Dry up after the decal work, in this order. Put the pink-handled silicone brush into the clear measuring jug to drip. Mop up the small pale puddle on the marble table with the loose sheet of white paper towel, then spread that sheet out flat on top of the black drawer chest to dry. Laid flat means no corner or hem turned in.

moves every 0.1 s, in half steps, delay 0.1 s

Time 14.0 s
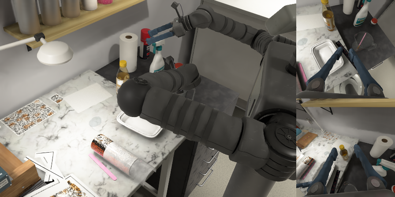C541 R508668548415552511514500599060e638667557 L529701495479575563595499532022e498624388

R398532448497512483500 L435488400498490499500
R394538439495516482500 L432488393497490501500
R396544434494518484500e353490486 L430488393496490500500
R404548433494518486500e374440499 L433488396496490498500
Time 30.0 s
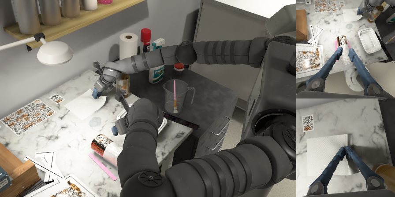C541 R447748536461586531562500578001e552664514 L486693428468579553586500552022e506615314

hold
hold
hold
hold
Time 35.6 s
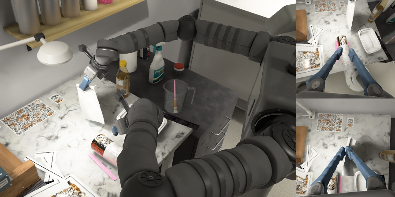C541 R442702496455587521542500591001e547636516 L486693428468579553586500552022e506615314

hold
hold
hold
hold
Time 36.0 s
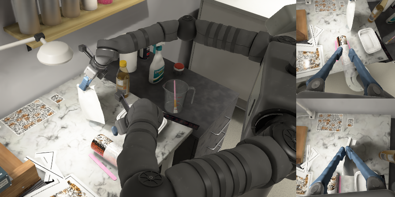C541 R442702496455587521542500591001e547636516 L486693428468579553586500552022e506615314

hold
hold
hold
hold
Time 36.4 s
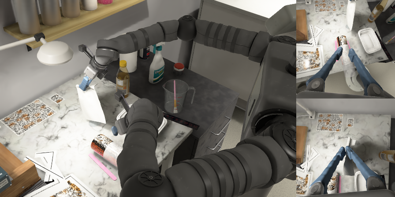C541 R442702496455587521542500591001e547636516 L486693428468579553586500552022e506615314

hold
hold
hold
hold
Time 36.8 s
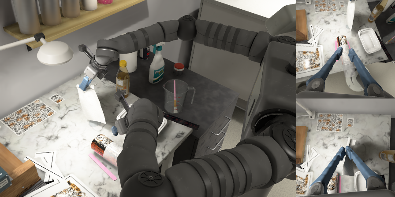C541 R442702496455587521542500591001e547636516 L486693428468579553586500552022e506615314

hold
hold
hold
hold
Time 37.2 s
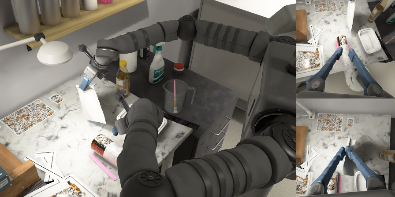C541 R442702496455587521542500591001e547636516 L486693428468579553586500552022e506615314

hold
hold
hold
hold
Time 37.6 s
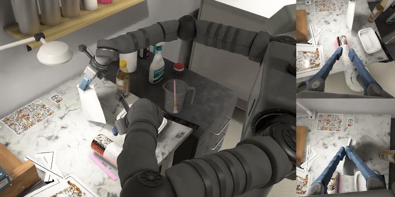C541 R442702496455587521542500591001e547636516 L486693428468579553586500552022e506615314

hold
hold
hold
hold
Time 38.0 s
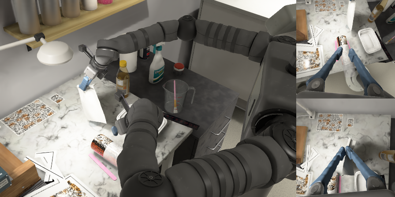C541 R442702496455587521542500591001e547636516 L486693428468579553586500552022e506615314

hold
hold
hold
hold
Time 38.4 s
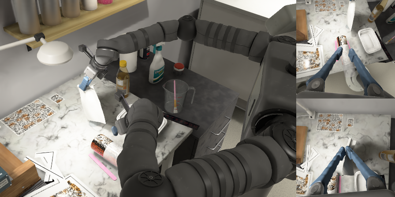C541 R442702496455587521542500591001e547636516 L486693428468579553586500552022e506615314

hold
hold
hold
hold
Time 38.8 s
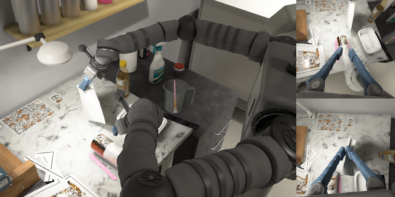C541 R442702496455587521542500591001e547636516 L486693428468579553586500552022e506615314

hold
hold
hold
hold
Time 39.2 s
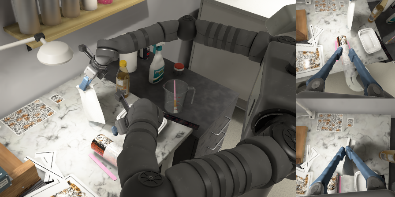C541 R442702496455587521542500591001e547636516 L486693428468579553586500552022e506615314

hold
hold
hold
hold
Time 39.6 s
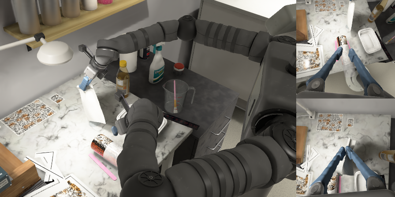C541 R442702496455587521542500591001e547636516 L486693428468579553586500552022e506615314

hold
hold
hold
hold
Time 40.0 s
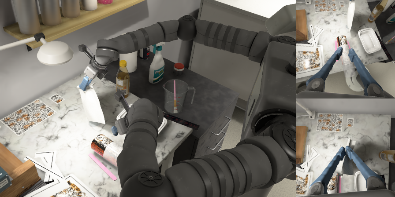C541 R442702496455587521542500591001e547636516 L486693428468579553586500552022e506615314

hold
hold
hold
hold
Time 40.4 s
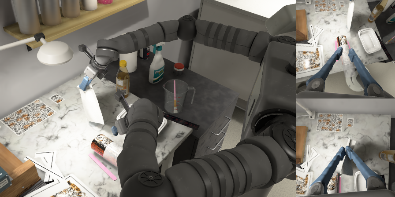C541 R442702496455587521542500591001e547636516 L486693428468579553586500552022e506615314

hold
hold
hold
hold
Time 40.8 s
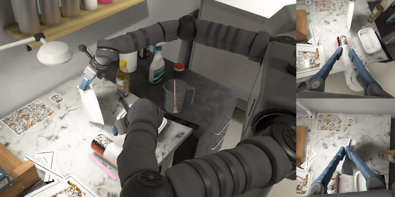C541 R442702496455587521542500591001e547636516 L486693428468579553586500552022e506615314

hold
hold
hold
hold
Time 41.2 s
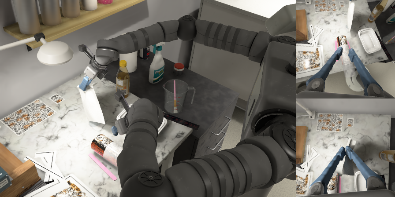C541 R442702496455587521542500591001e547636516 L486693428468579553586500552022e506615314

hold
hold
hold
hold
